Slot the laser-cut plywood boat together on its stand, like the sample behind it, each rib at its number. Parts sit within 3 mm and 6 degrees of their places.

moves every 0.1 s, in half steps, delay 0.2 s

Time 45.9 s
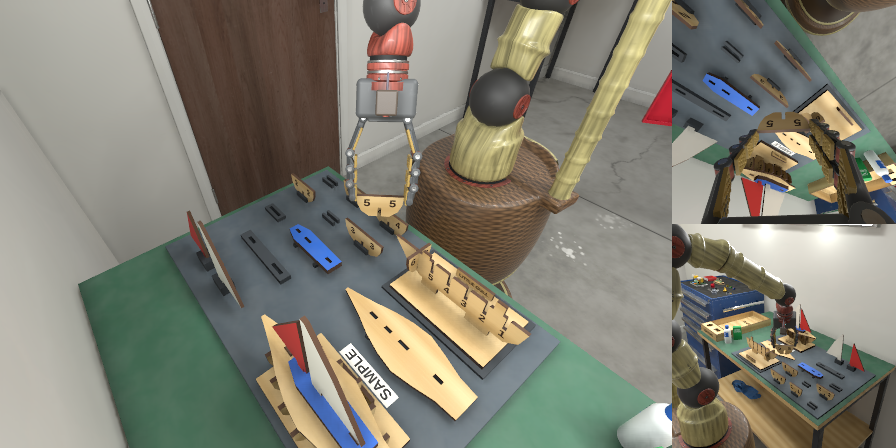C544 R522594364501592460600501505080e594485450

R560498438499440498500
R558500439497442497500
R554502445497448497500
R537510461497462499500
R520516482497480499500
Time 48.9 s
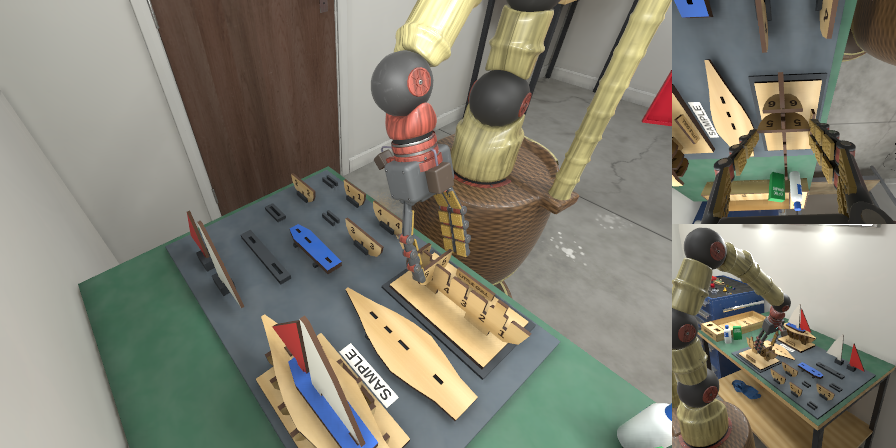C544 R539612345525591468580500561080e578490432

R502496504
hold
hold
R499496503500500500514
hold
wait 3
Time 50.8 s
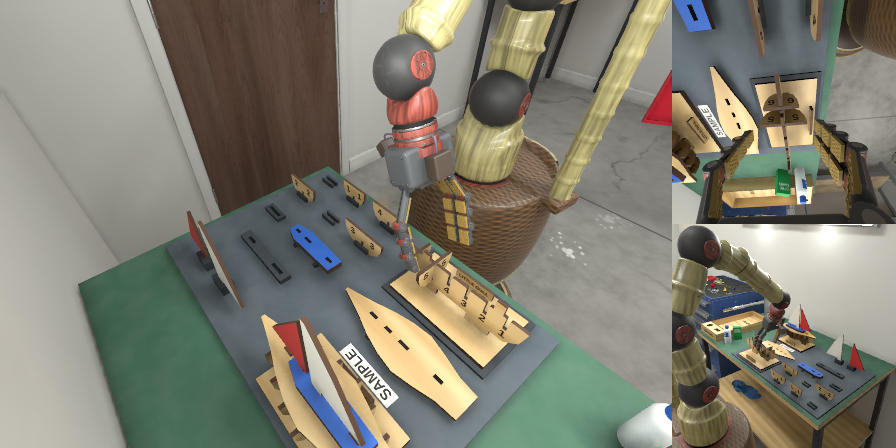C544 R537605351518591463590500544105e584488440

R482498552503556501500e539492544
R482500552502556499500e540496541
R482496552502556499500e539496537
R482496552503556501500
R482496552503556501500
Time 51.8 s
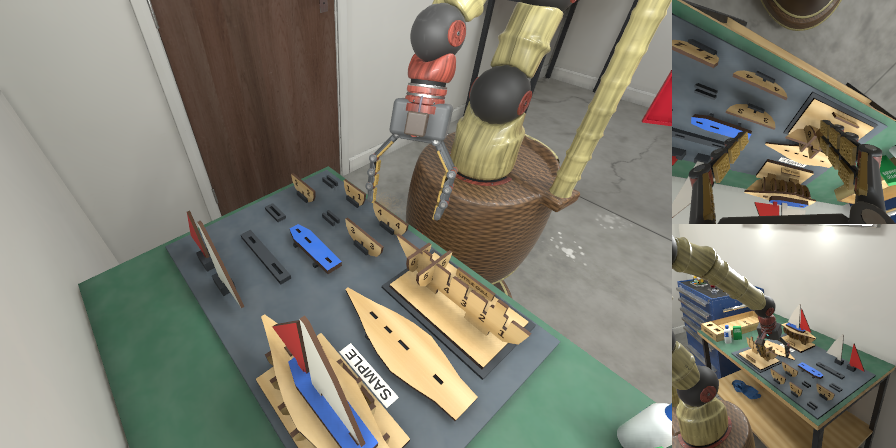C544 R528605376481592465587499451110e604485459

R485530549503550501500
R488542541503542501500
R493542527502526499500
R498530514500512500500
R501514506
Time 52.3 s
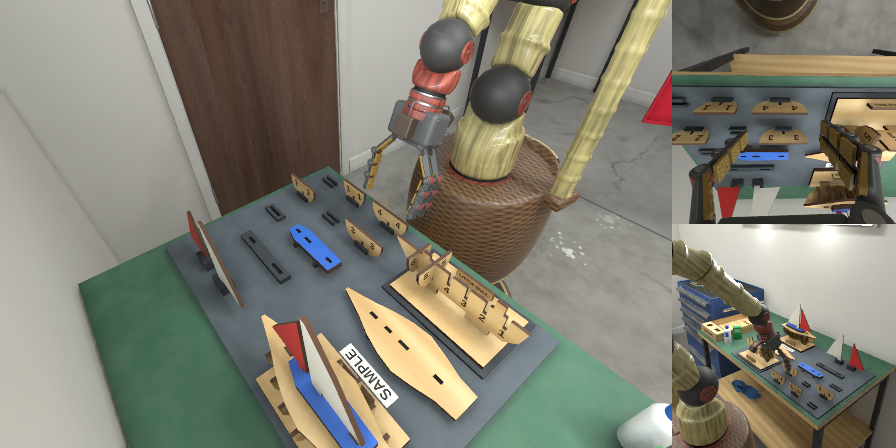C544 R524614386471593476562499421110e603486459

hold
hold
hold
R499512503
R499528503
R500532504
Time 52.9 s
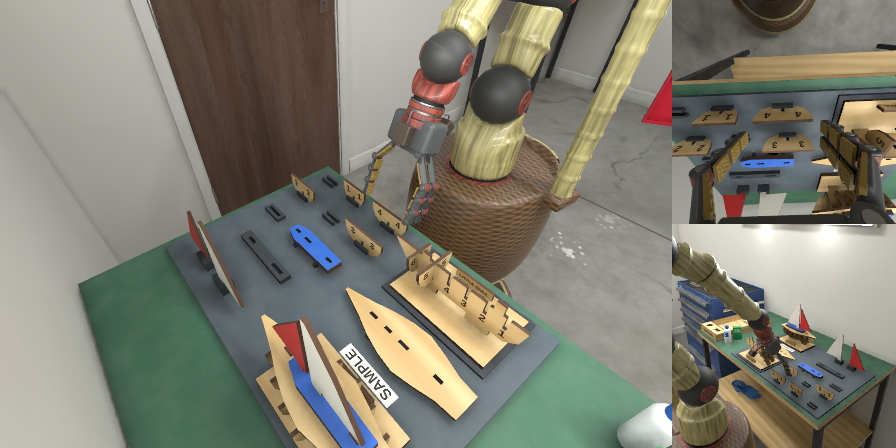C544 R524617387470592476561500420111e602486458

R502524504
R502512504
hold
hold
R501496502500500500478
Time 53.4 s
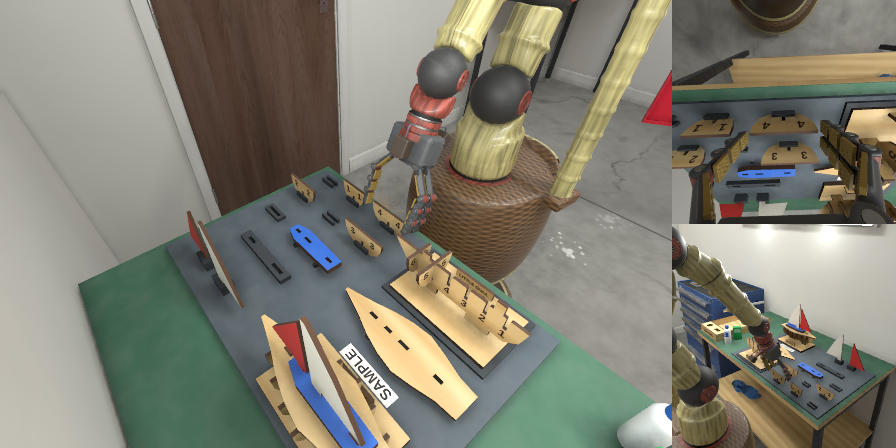C544 R524623387470592477561500420111e599486454

hold
hold
hold
hold
hold
hold
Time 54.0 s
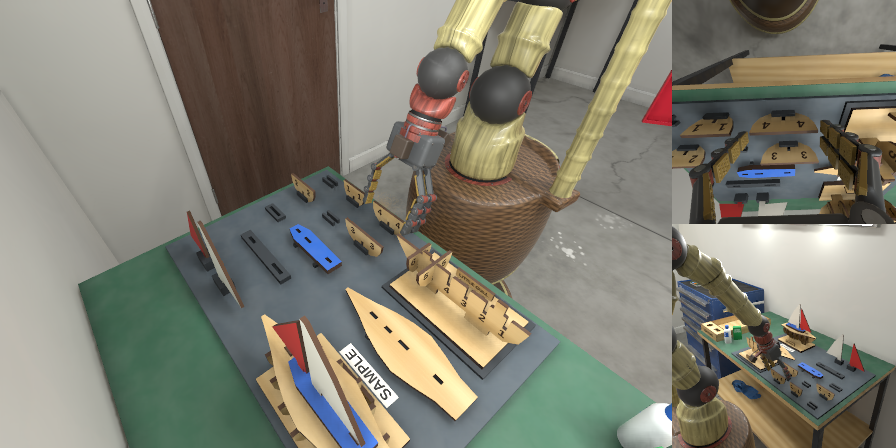C544 R524623387470592477561500420102e599486454

hold
hold
hold
hold
hold
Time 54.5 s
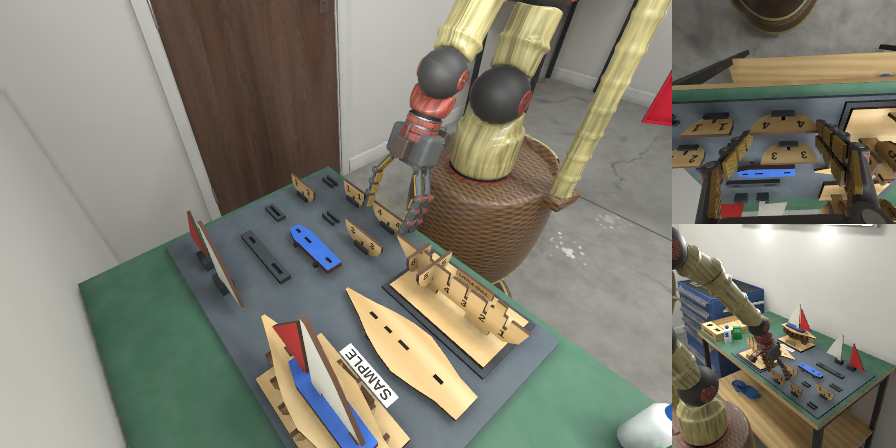C544 R524623387470592477561500420098e599486454

R501478502
R501456502
R506424493500492500500
R509406481500480500500
R516408462500464500500
R521428449500452500500
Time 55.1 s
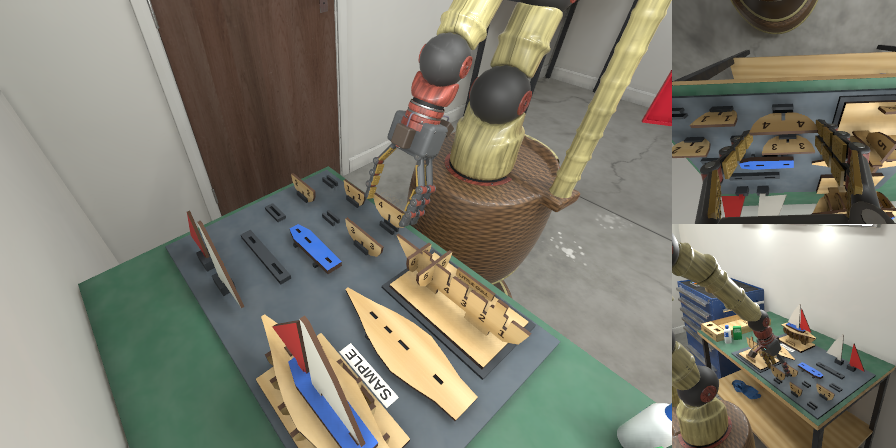C544 R525609385471592475566500425098e606486462

R525450438500446500500
R526464436499442498500
R529478437499440498500
R528486439497440499500
R529492439497442499500
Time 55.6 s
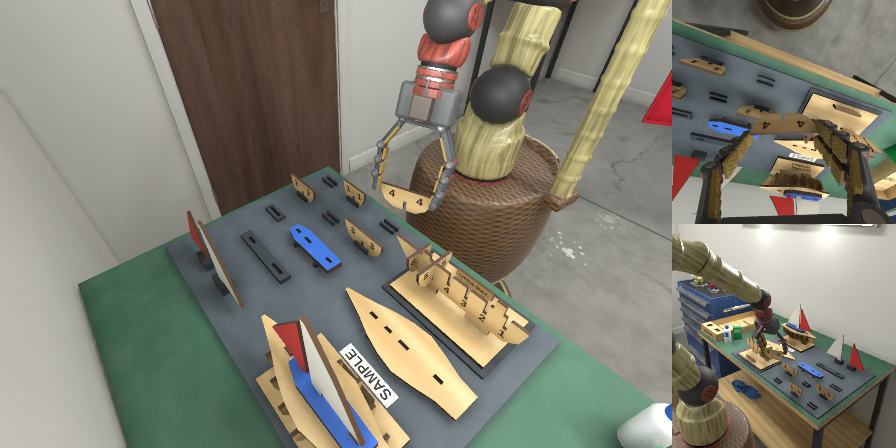C544 R531598371484593466591501458098e604484461

R529494439498442501500
R527496438498442501500
R528498439497440499500
R528498439497440499500
R528498439497442499500
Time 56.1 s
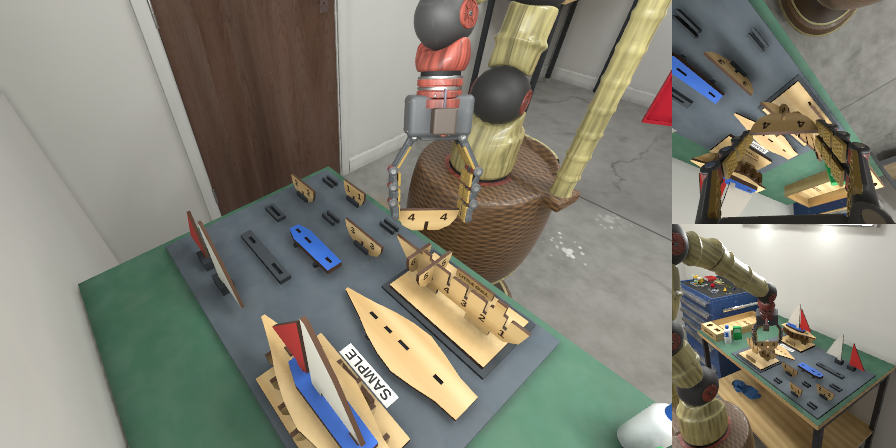C544 R538596355502593462600501509098e594484450

R528498439499442498500
R527502444499446498500
R520510461497462499500
R512516482498480501500
R505510498498492501500
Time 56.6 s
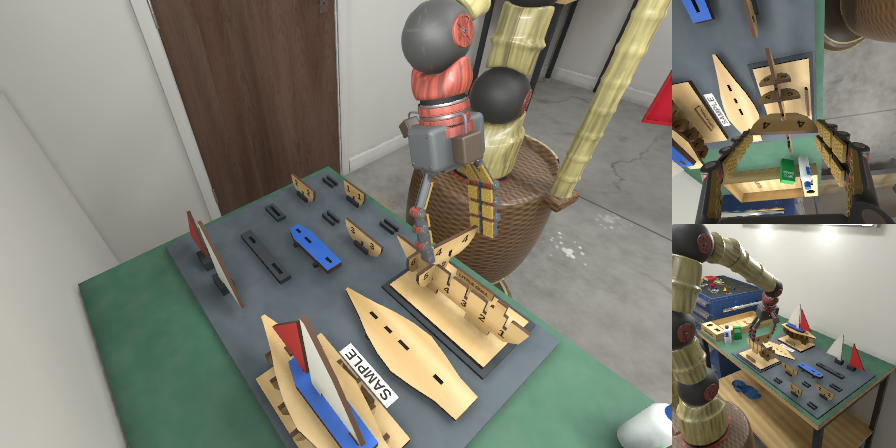C544 R544597339521593469583500556098e583485435

hold
hold
hold
R499504503
R500512504
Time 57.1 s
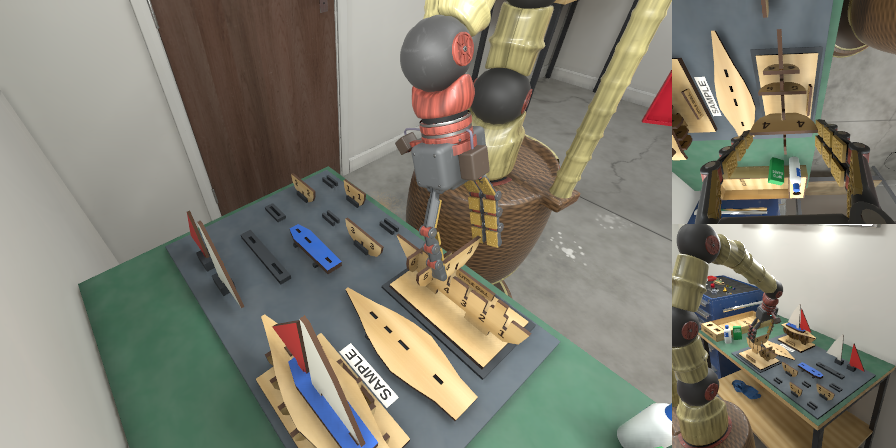C544 R545599338523592469579501561098e582486434

R500520504
R502524504
R501524502
R501522502
R501520502
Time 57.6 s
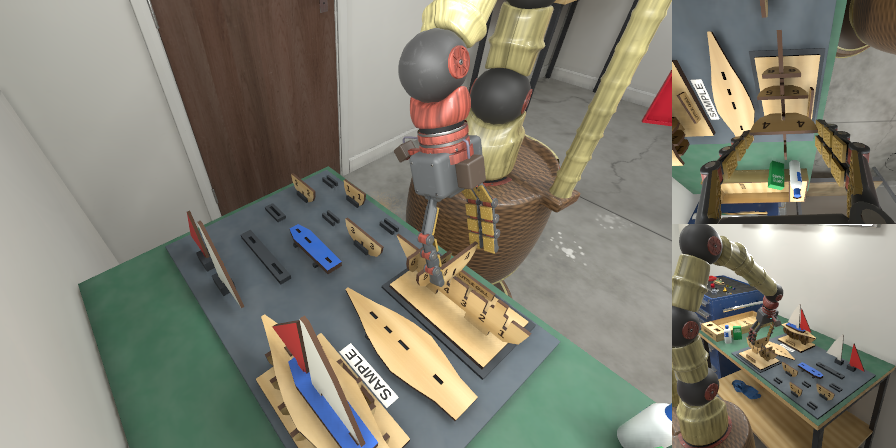C544 R545604338523592469579501561098e581487432

R501516502
R501510502
R501508502
hold
hold
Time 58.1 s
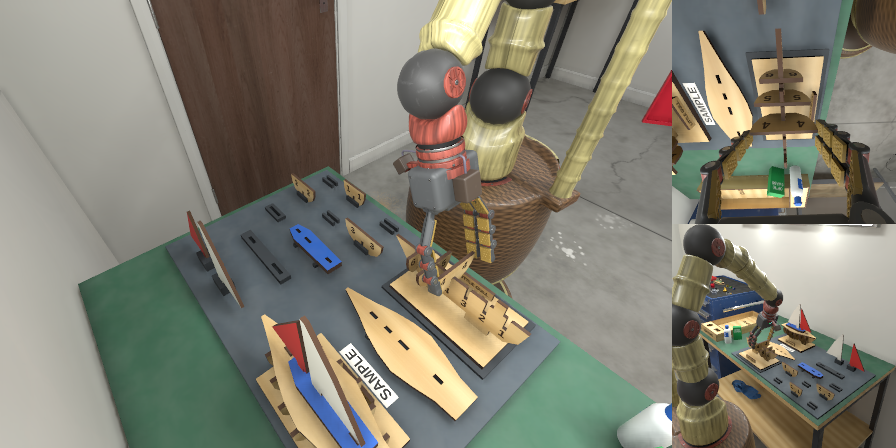C544 R545609338523592469579501561098e580488430

hold
R501506502
R501516502
R501520502502500499500
R501518502
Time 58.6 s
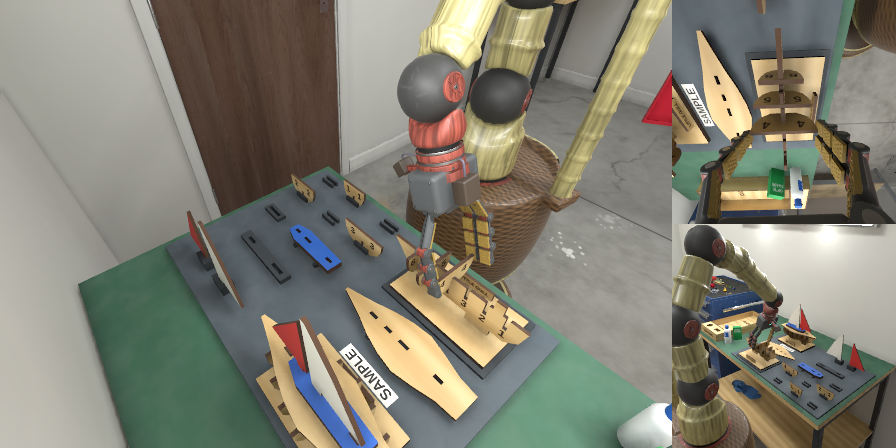C544 R545611337523592469579501561098e579488429

R501514502
R502508504
hold
R501498502
R501496502
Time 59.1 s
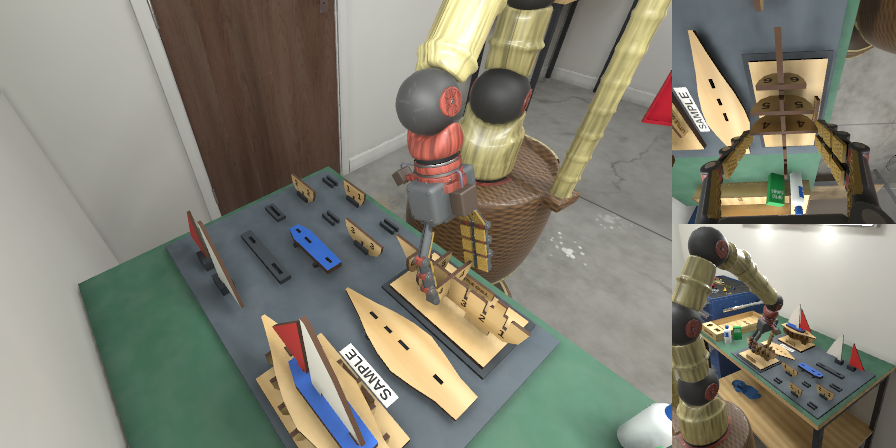C544 R545614337523592470579500561098e578489428

hold
hold
R501496502498500501514
hold
hold
hold
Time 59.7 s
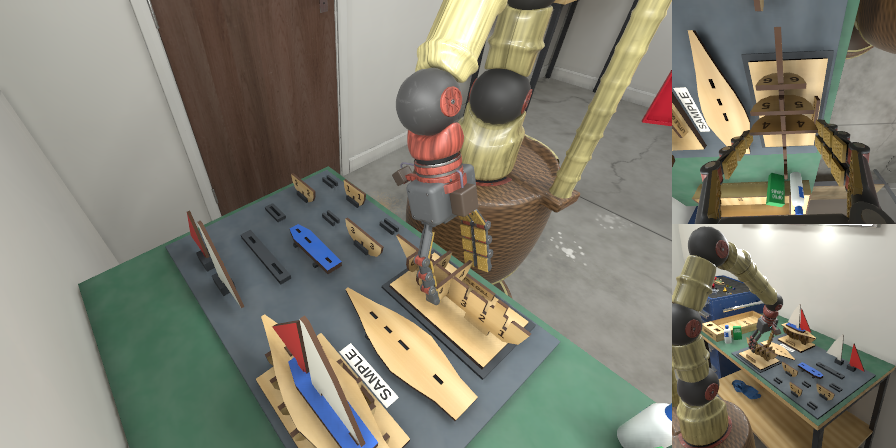C544 R545614337523592470579500561098e578489428

hold
hold
hold
hold
R500478504500500500506
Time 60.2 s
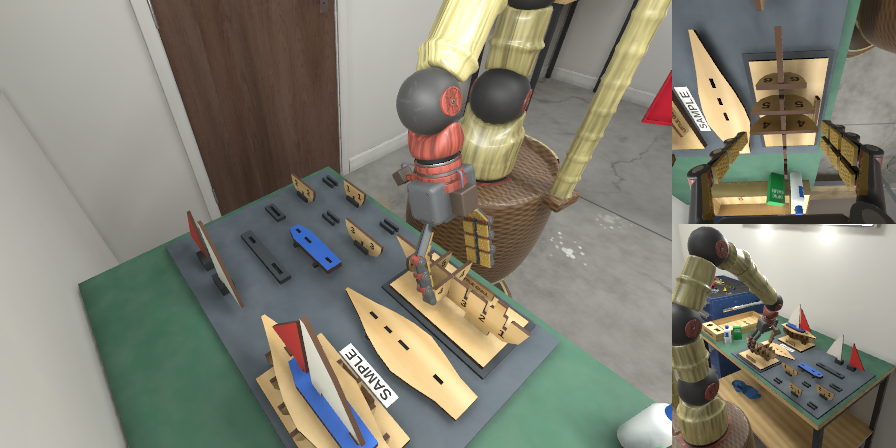C544 R545614337523592469579501561112e578489428

R496460506502504499500
R481452517506520504500
R467460530512538508500
R457474537514548511500
R454488540514552511500
R453498541509554511500
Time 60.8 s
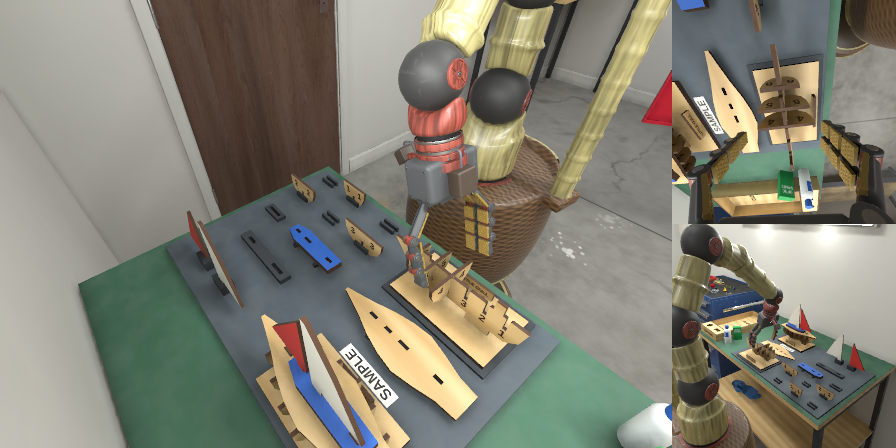C544 R540605341515595471589500545116e583486435

R451500542506556513500
R451498542501556513500
R451496542500556511500
R451496542501558506500
R453498541504558500500
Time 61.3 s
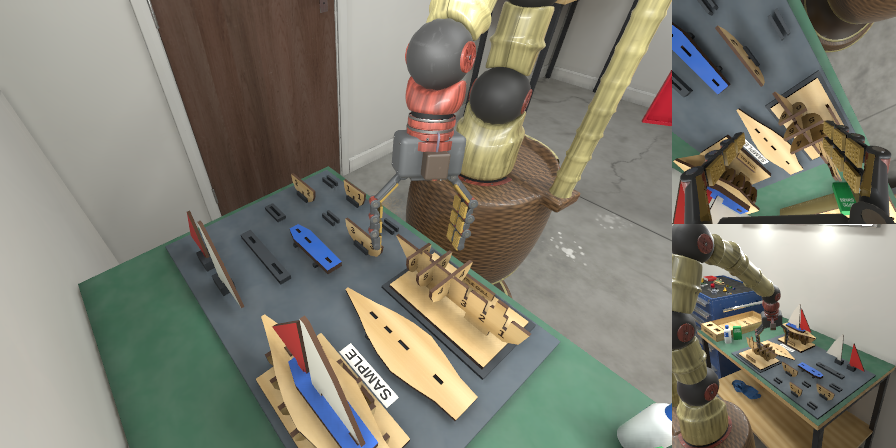C544 R528605351492596475600507498118e587484441

R457500541512552492500
R460502538519546485500
R464504536525544478500
R465508535528542474500
R465512535529542472500
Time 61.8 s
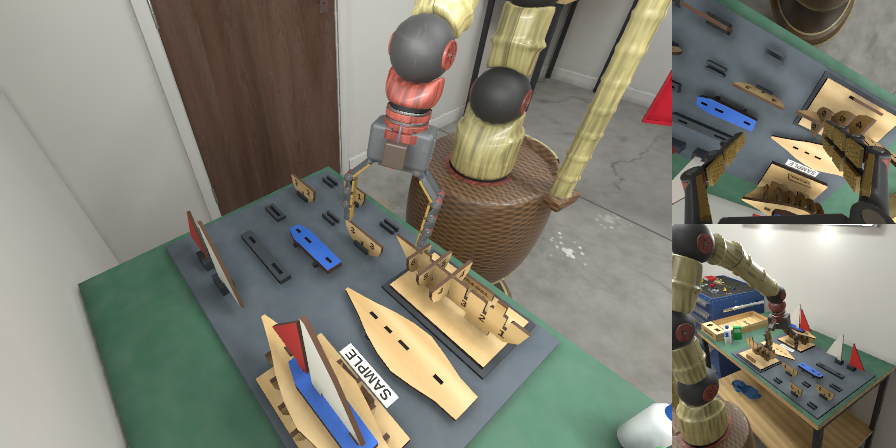C544 R516606361490599489588504454118e581485435

R468520536527542472500
R469534534522540477500
R474544529517534484500
R484542518509522491500
R493530510505510496500
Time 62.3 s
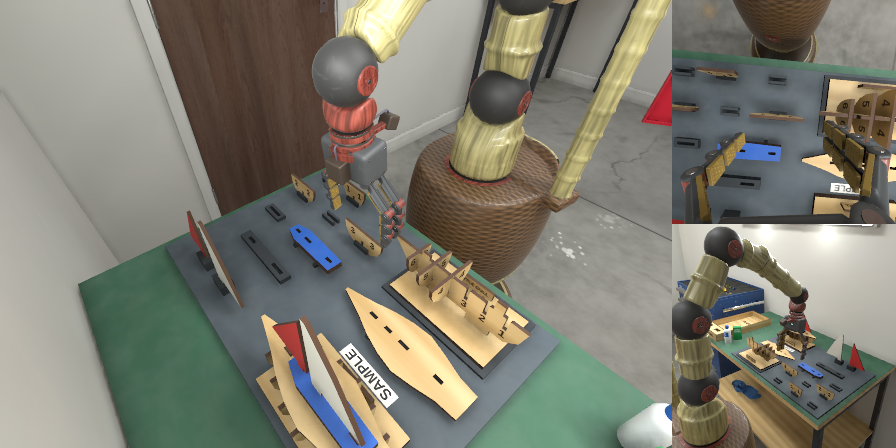C544 R507613370515598512564499423118e563491422

R500514504
R502504504
hold
hold
R501508502
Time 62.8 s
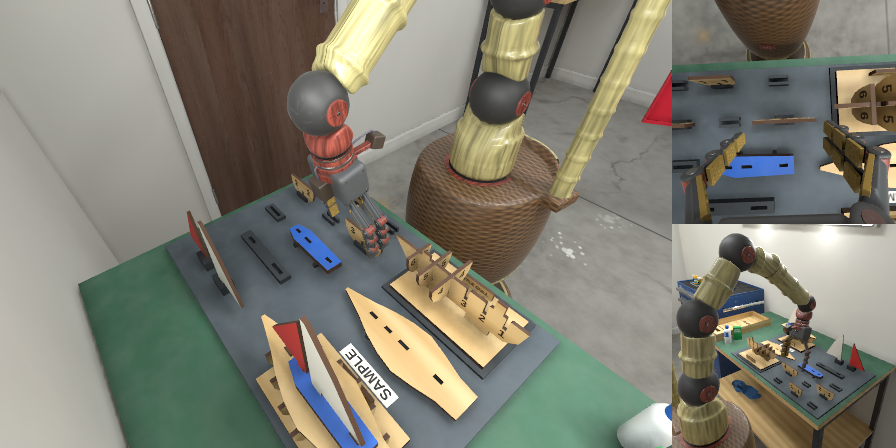C544 R506618371518598513560500420118e559493420

R503518503
R510526507
R514526511498500501500
R515518513
R515506513
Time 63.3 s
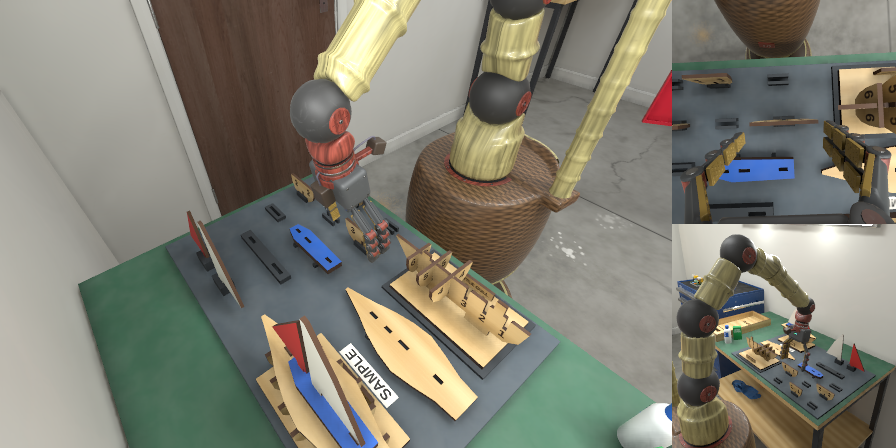C544 R507622371518598513560500420118e559494419

hold
R504498505
hold
R501498502500500500478
hold
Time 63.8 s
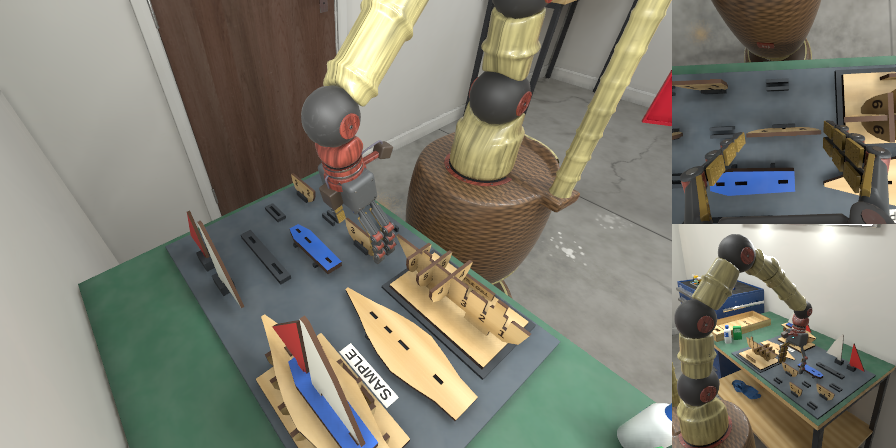C544 R509624373517598513560500420118e560493419

hold
hold
hold
hold
hold
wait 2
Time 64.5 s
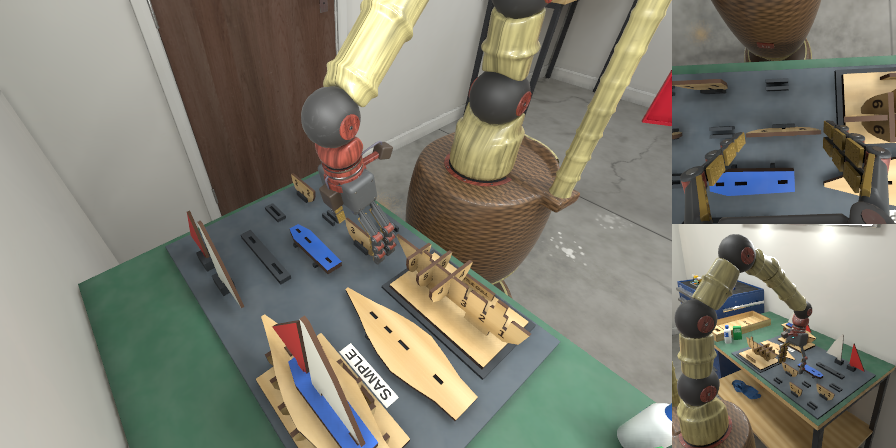C544 R509624373517598513560500420112e560493419

hold
hold
hold
hold
hold
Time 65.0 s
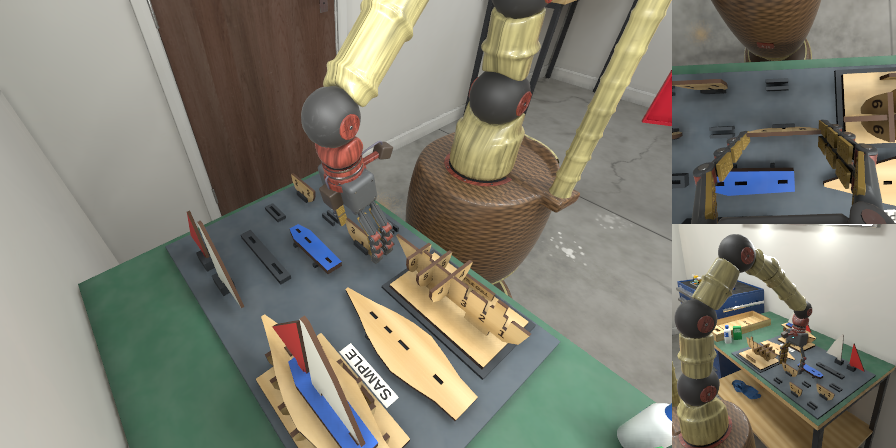C544 R509624373517598513560500420106e560493419

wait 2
R494480511
R490458517500498500500
R496424511500492500500
R510404493500484500500
R530406469500468500500
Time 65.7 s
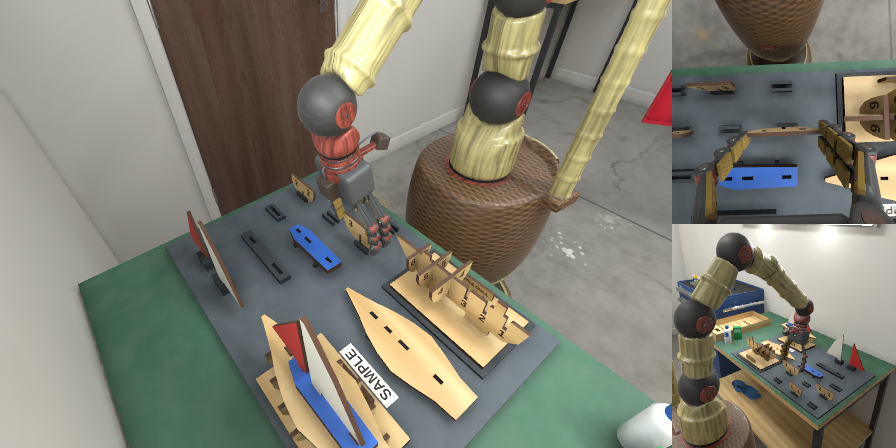C544 R508617375517598513562500422106e563491423

R547424453500452500500
R556448444500444500500
R558466443500442500500
R556478444499442498500
R556486444499442498500
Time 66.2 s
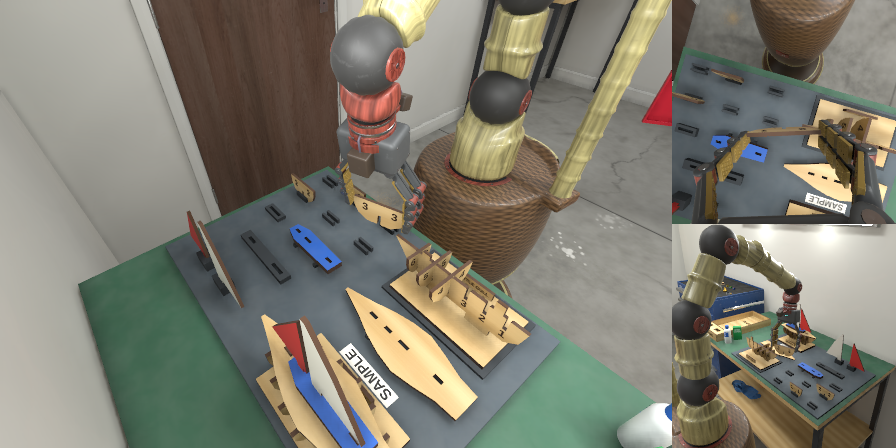C544 R521599362508598519591501458106e572487424

R556492444499442498500
R556494444500442500500
R558496443500442500500
R558496443499442498500
R556498444497442499500
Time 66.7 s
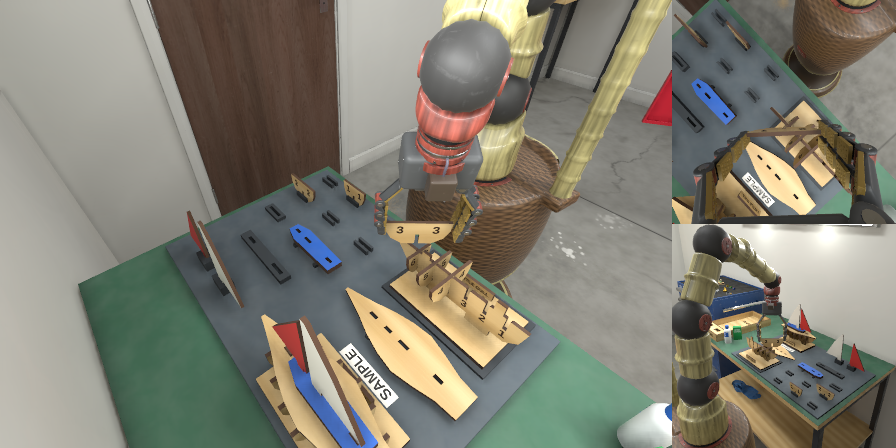C544 R536598346497597522599501510106e578488418

R554496445497442499500
R555498447499444498500
R552500450499448498500
R535510467499464498500
R519514483497480499500
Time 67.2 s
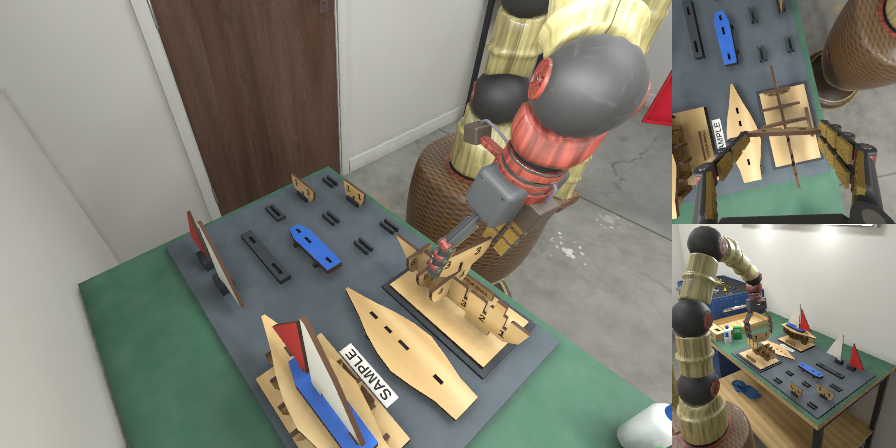C544 R548599333488598519585500553106e583489412

R505510498
R501502502
R502498504500500500500
hold
R501498502
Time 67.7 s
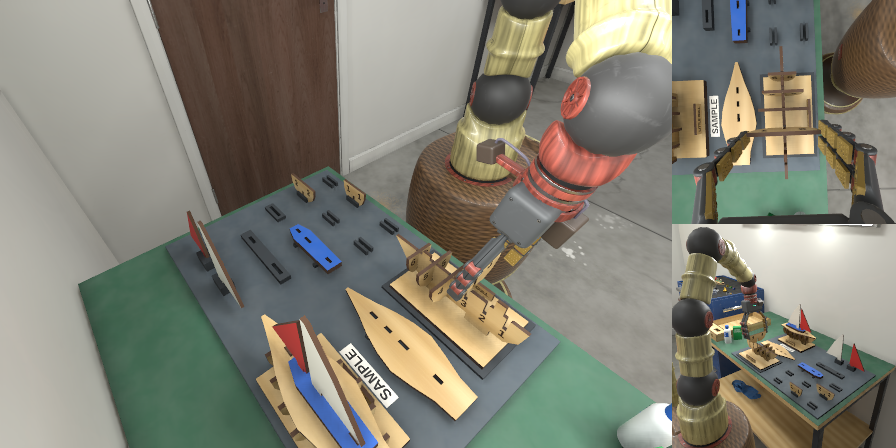C544 R551601330487598517579500561106e583489411

R500504504
R498512505
R498518505
R500522504
R502524504
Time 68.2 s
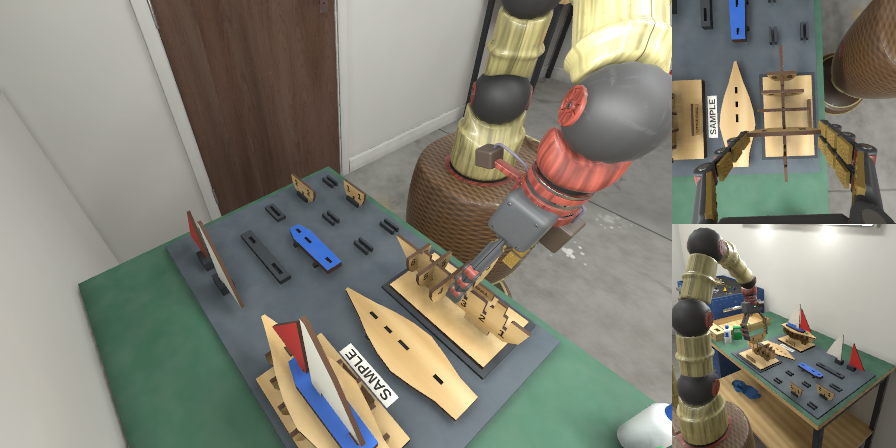C544 R550605331487598517579500561106e583490410

R502524504
R502522504
R501516502
R501512502
R501508502
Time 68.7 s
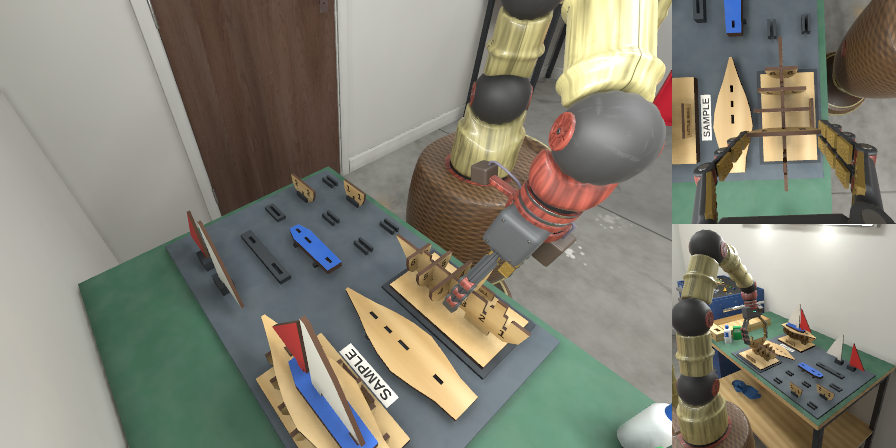C544 R550610331487598517579500561106e582491408

hold
R503508501
hold
hold
R502506504499500498500
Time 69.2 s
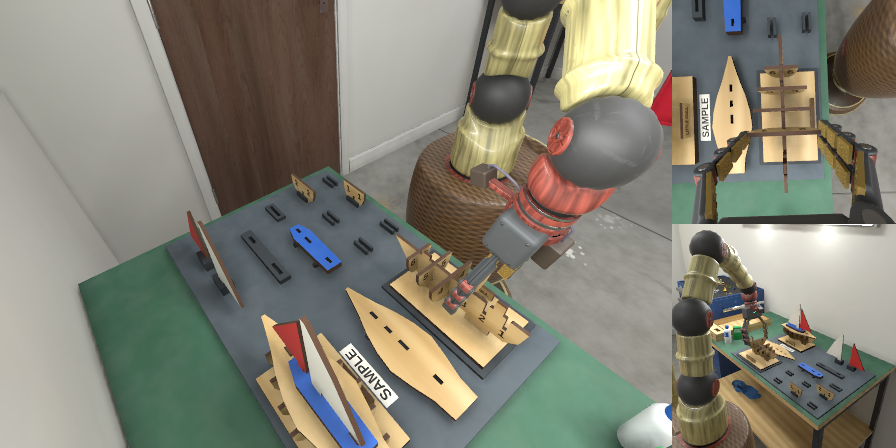C544 R550610330487598517579500561106e582492407

R500504504
R500506504
R500508504
hold
hold
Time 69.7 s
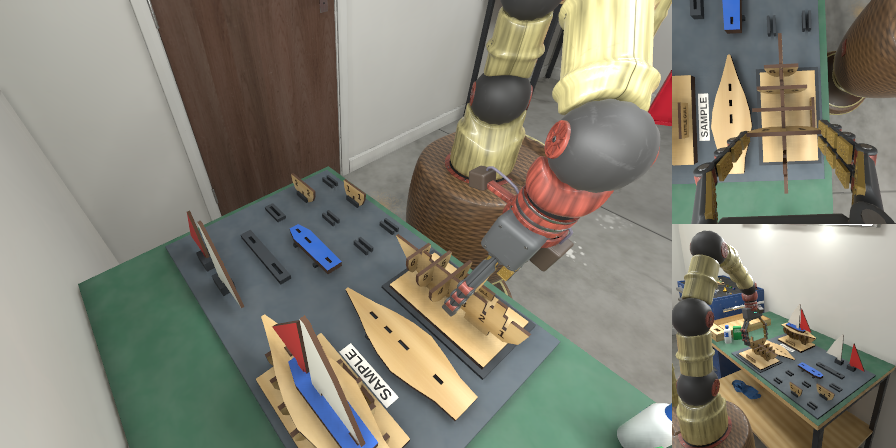C544 R550611330487598517579500561106e582492407

hold
R500506504497500497500
R500514504494500496500
R500520504494500496500
R502520504
R502516504
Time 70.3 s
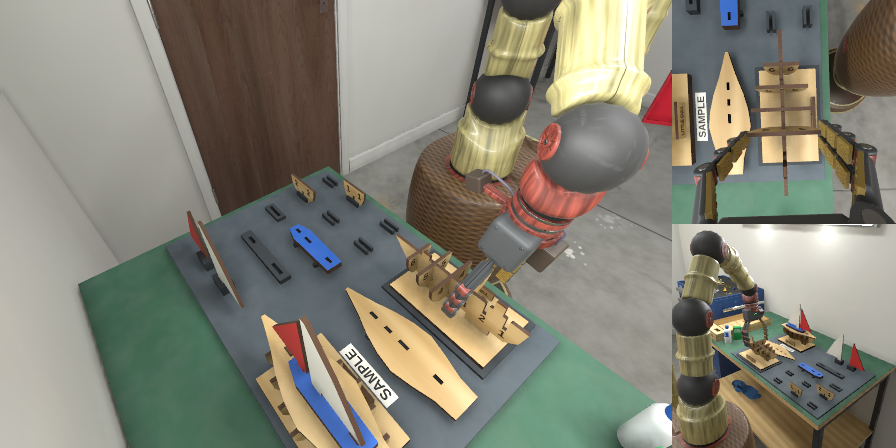C544 R550613331489598514579500561106e582492408

R502510504
R502502504
R502498504
hold
R500496504
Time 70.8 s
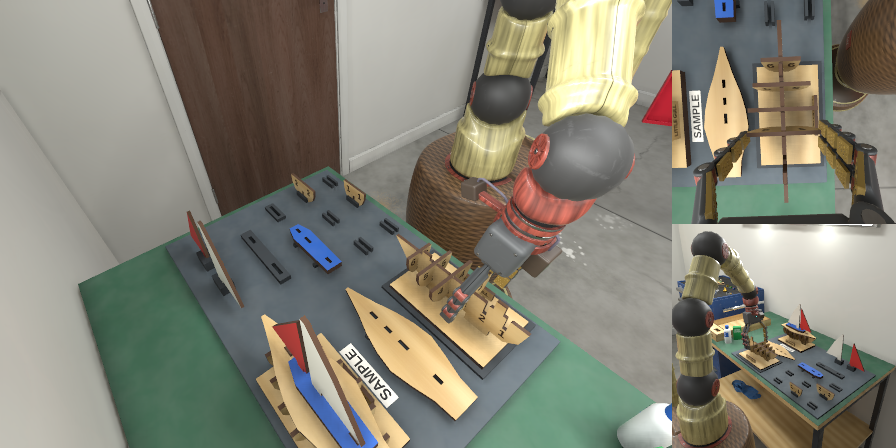C544 R550616331489598514579500561106e581492407

hold
hold
hold
R501496502500500500514
hold
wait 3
